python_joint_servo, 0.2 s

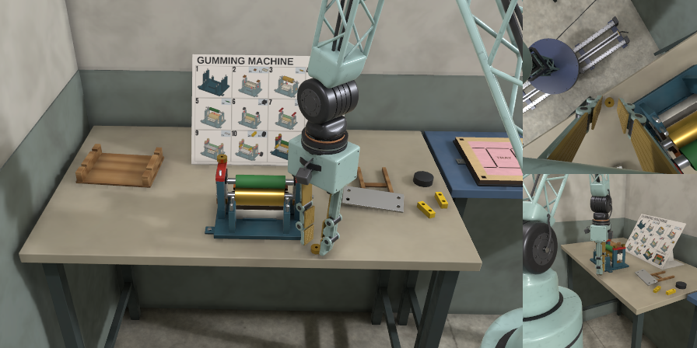R joints 51 32 136 -1 12 -98, 359 -411 861, 0 0 -100, 75 -66 0, 39. Torso joints 98. Base. Camera 468 509 1627, 1 -84 -55, -100 -2 1
arm.servo_j([0.892, 0.566, 2.368, -0.017, 0.210, -1.719])
arm.gripper.move(0.039)
torso.move(0.098)
base.move(0.000, 0.000, 0.000)

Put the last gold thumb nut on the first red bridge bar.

arm.servo_j([0.893, 0.590, 2.371, -0.019, 0.183, -1.718])
arm.gripper.move(0.015)
